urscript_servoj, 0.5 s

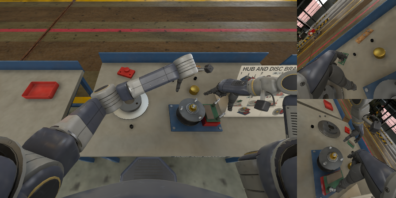R joints 89 54 -65 113 83 -91 -31, 381 -309 208, 0 0 -100, 70 71 0, 72, tips 15 -13 123, 16 104 124, 6 43 74, -10 41 66, -21 40 59. L joints -16 64 -59 69 18 -91 69, 524 -150 171, 1 -4 -100, -100 0 -1, 93, tips 15 7 124, 24 -101 125, 6 -100 125, -10 -40 66, -22 -39 59. Torso joints 627. Base. Head 0 57. Camera 103 -2 654, 54 0 -84, 0 -100 0
servoj([1.5547, 0.9490, -1.1429, 1.9787, 1.4489, -1.5966, -0.5386]) # right
rq_move(65) # right
set_thumb([0.015, -0.013, 0.123]) # right
set_index([0.016, 0.104, 0.124]) # right
set_middle([0.006, 0.043, 0.074]) # right
set_ring([-0.010, 0.041, 0.066]) # right
set_little([-0.021, 0.040, 0.059]) # right
servoj([-0.2807, 1.1094, -1.0347, 1.2129, 0.3202, -1.5820, 1.1967]) # left
rq_move(9) # left
set_thumb([0.015, 0.007, 0.124]) # left
set_index([0.024, -0.101, 0.125]) # left
set_middle([0.006, -0.100, 0.125]) # left
set_ring([-0.010, -0.040, 0.066]) # left
set_little([-0.022, -0.039, 0.059]) # left
set_torso([0.627])
set_base([0.000, 0.000, 0.0000])
set_head([0.0016, 0.9993])

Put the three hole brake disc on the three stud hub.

rq_move(66) # right
set_index([0.016, 0.106, 0.124]) # right
set_middle([0.006, 0.044, 0.073]) # right
set_ring([-0.010, 0.040, 0.066]) # right
set_little([-0.021, 0.040, 0.058]) # right
rq_move(66) # left
set_thumb([0.015, 0.012, 0.123]) # left
set_index([0.016, -0.105, 0.124]) # left
set_middle([0.006, -0.044, 0.075]) # left
set_little([-0.021, -0.039, 0.059]) # left
set_base([0.000, 0.000, 0.0003])
